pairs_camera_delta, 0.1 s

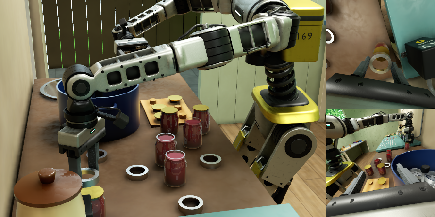R -76 -167 1577, 38 50 -77, -92 15 -36, 88. L -167 141 1005, 0 93 38, -38 35 -86, 58. Base. Camera 637, 0 -92 -38

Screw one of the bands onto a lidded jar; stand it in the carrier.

R: position x=+0 y=+0 z=+0 | L: position x=+10 y=+19 z=+3 rotation rx=+0.0 ry=+0.0 rz=-0.1 grip=-6 | base forward=+0 left=+0 turn_left=+0.0
